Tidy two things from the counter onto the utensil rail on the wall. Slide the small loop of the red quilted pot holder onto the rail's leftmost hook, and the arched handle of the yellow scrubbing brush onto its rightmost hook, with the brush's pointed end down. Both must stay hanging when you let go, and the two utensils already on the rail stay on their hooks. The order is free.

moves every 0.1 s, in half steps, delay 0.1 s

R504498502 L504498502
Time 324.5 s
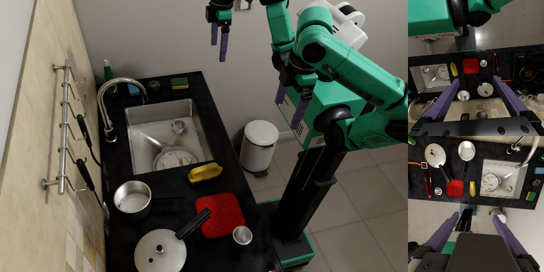C549 R518638458500600500476500597080e563609507 L559638390500600500524500403080e617614364

L501500501501498501500
L494506497504494502500
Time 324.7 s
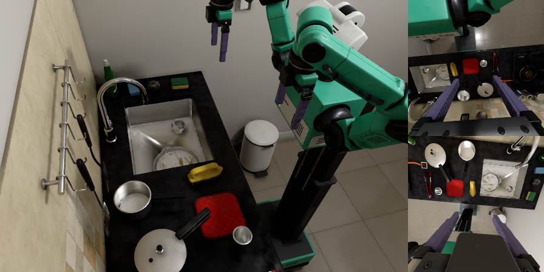C549 R518638458500600500476500597080e563609507 L559638390500600501525501403080e617614364

R501500501 L485516490510484504500
L471526484518472507500
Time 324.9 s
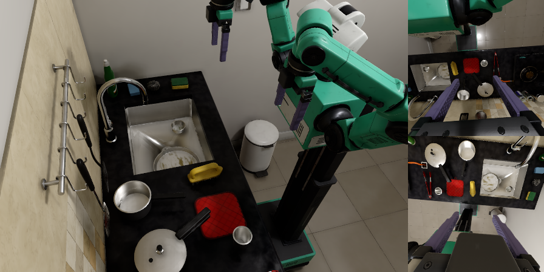C549 R518638458500600500476500597080e563609507 L557640389498600504530504405080e617615362

L459538478525460509500
L450550473534450509500
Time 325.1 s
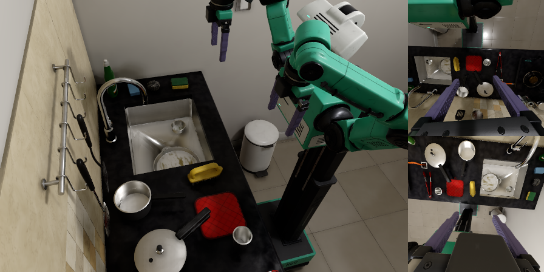C549 R518638458500600500476500597080e563609507 L552644387494599513544514411080e617618358

R503498500 L443562475541442508500
L437574477548432504500
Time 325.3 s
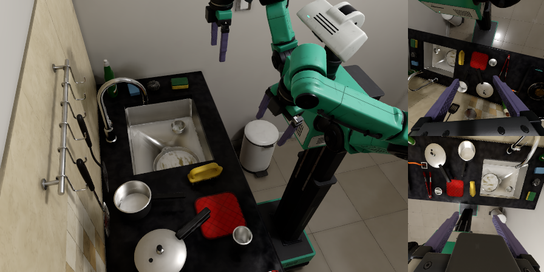C549 R518638458500600500476500597080e563609507 L546651384487596526561528426080e618623353

L432584487557424498500
L431592500565420490500e510580449
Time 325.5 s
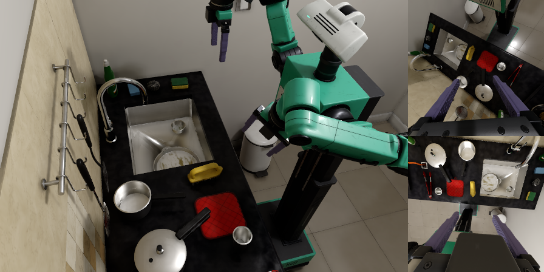C549 R518638458500600500476500597080e563609508 L538660382478589541579541454080e619631347

L430598514574418482500e508588453
L431602532583416473500
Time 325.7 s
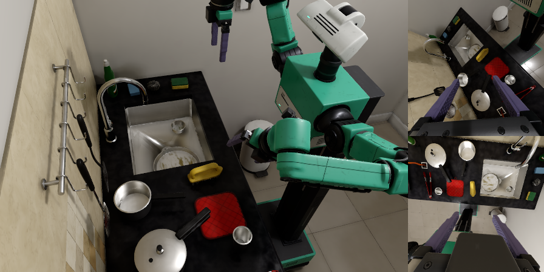C549 R518638457500600500476500597080e563609507 L530671382469577556590542493080e620640342

L433602540586414465500
L433604528580412459500
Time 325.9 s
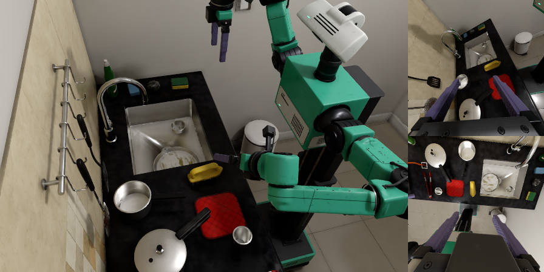C549 R518638457500600500476500597080e563609507 L522683386458561567591525534080e620652338

L439610514573412455500
L452618510570414452500
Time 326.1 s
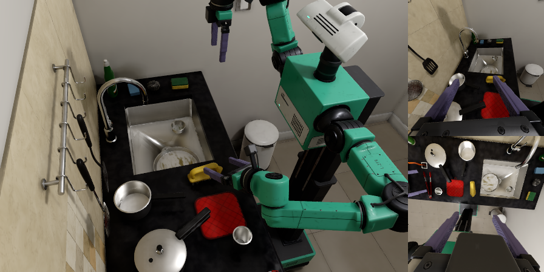C549 R518638457500600500476500597080e563609507 L515695388445550567576496565080e620660336

L469626511569418448500
L487630515565422446500
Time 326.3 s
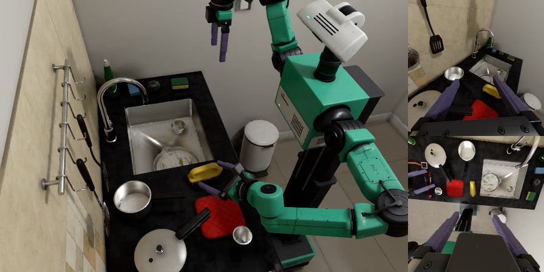C549 R518638458500600500476500597080e563609508 L511709389435545561549463579080e620667336

L504628521559426446500e498560504
L521622527553432449500
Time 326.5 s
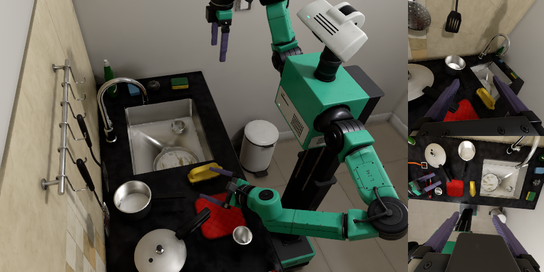C549 R518638458500600500476500597080e563609507 L511723391428546553517438576080e620674337

L535612530548438452500
L547604532542444454500
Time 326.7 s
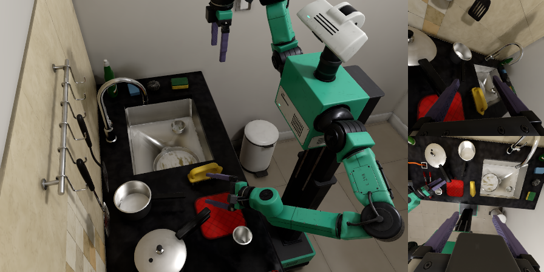C549 R518638458500600500476500597080e563609507 L514736395426550545487423563080e619680337

L553588532533452460500e496534510
L552574531526460464500e493526507
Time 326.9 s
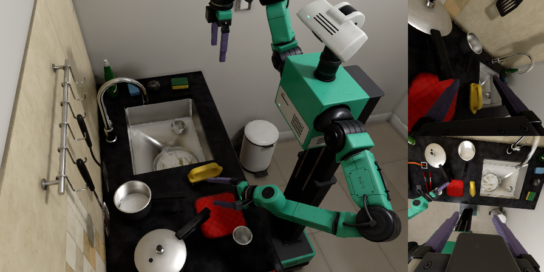C549 R518638458500600500476500597080e563609507 L519746399426556538464420547080e619684339

L546558525520468469500e496522507
L541544522515476478500e497518506
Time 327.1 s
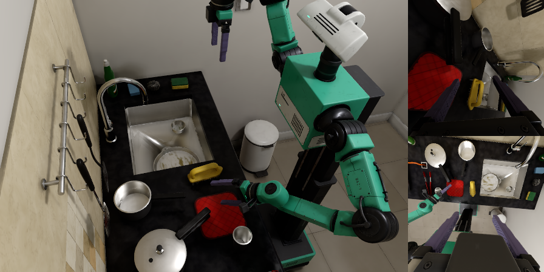C549 R518638458500600500476500597080e563609507 L524753401428561534449421535080e619687339

L529528516510482485500
L518514510506490492500
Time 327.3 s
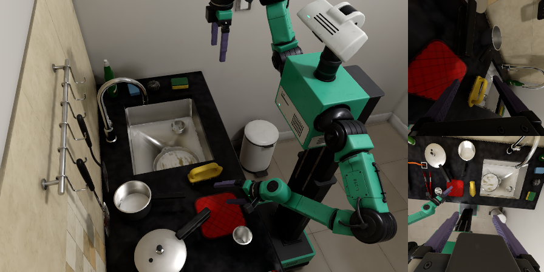C549 R518638458500600500476500597080e563609507 L528756403430564531442423527080e619688340

hold
hold
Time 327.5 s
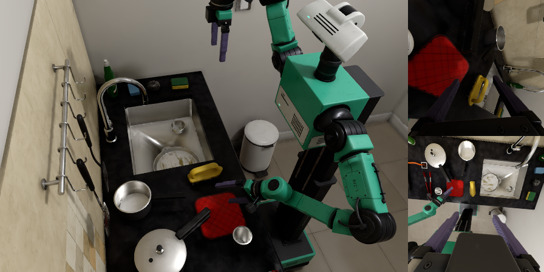C549 R518638458500600500476500597080e563609507 L529757404430565531441424526080e619689340

hold
hold
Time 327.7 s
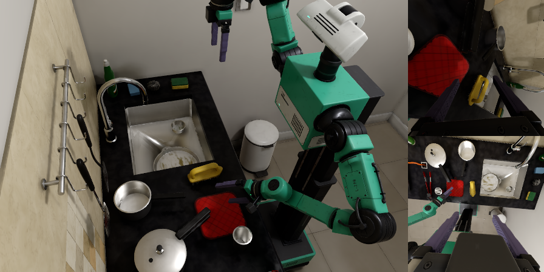C549 R518638458500600500476500597080e563609507 L528757404430565531441424526080e619689340

hold
L503498503
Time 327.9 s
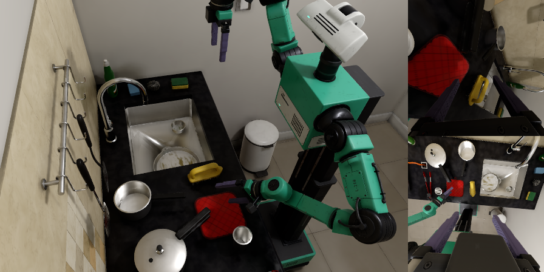C549 R518638458500600500476500597080e563609507 L528757404430565531441424526080e619689340

hold
hold
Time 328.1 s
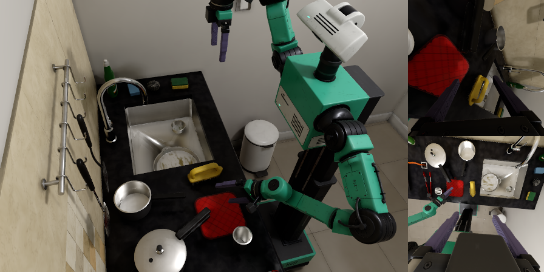C549 R518638458500600500476500597080e563609507 L529757404430565531441424526080e619689340

hold
L499510499499494499465
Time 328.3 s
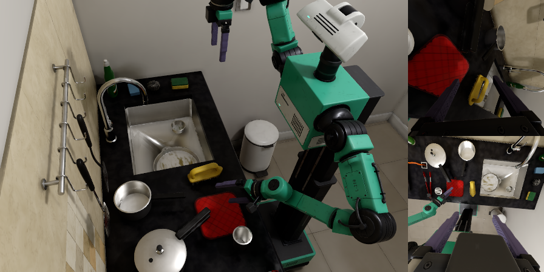C549 R518638458500600500476500597080e563609507 L529757404430565531441424526080e619689340

L494524497499486499500
L490538496500480500500
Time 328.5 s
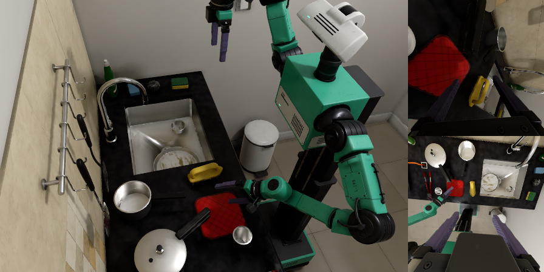C549 R518638458500600500476500597080e563609507 L528760403429565527439424524054e618692341

L486548494500474500500
L485556493500472497500
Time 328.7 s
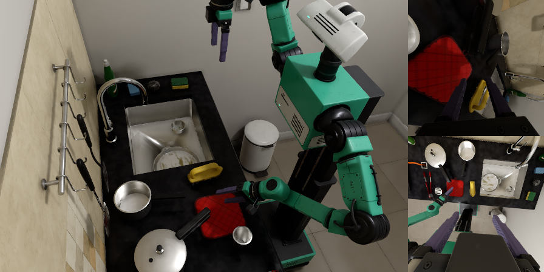C549 R518638458500600500476500597080e563609507 L526765402427565520437424517045e618698344

L485558493500470497500
L489554494499472499500
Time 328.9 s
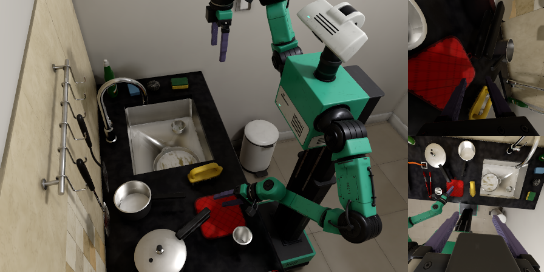C549 R518638458500600500476500597080e563609507 L524772401426566512435425510045e617704348

L492546494499478499500
L496538496500486500500
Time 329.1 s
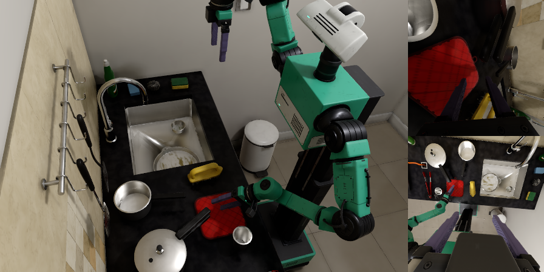C549 R518638458500600500476500597080e563609507 L523777401426567505433425505045e617709353

L499534499
L500528500500498500500
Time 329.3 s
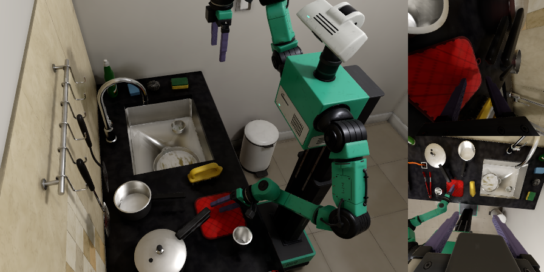C549 R518638458500600500476500597080e563609507 L522781401425566503434425503045e617711355

L503522500e493506507
L504514502
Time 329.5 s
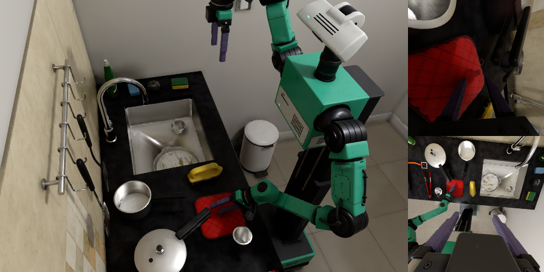C549 R518638458500600500476500597080e563609507 L523784400425567503433425502045e616712356

hold
hold
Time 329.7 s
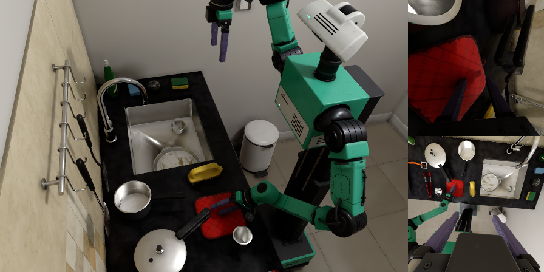C549 R518638458500600500476500597080e563609507 L523785401425567503434425502045e616712356

hold
hold
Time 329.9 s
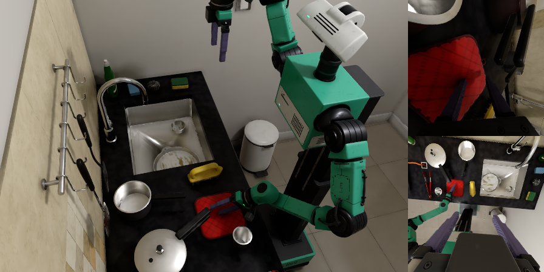C549 R518638458500600500476500597080e563609507 L523785401425567503433425502045e616712356

L500500500
L511500503
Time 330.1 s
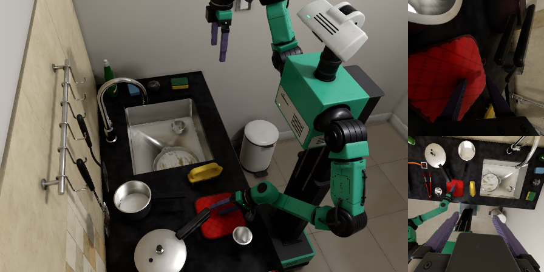C549 R518638458500600500476500597080e563609507 L523785400425567503433425502045e616712356

L530500508
L545500512
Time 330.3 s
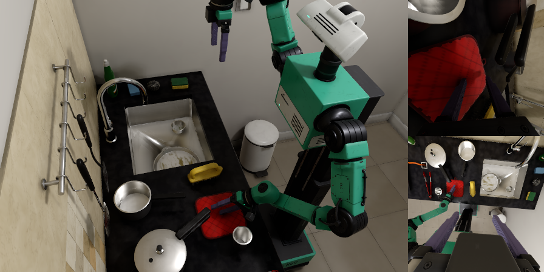C549 R518638458500600500476500597080e563609507 L525785401425567503433425502045e617712356

L556502515
L559502515
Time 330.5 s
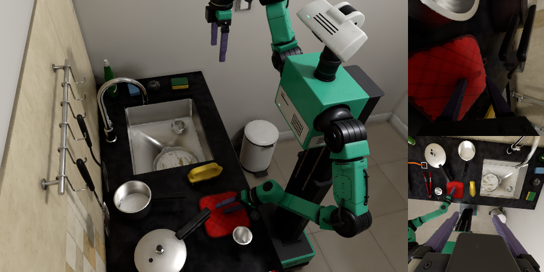C549 R518638458500600500476500597080e563609507 L531785403425566503434425502045e620711355

L559502515
L559502515
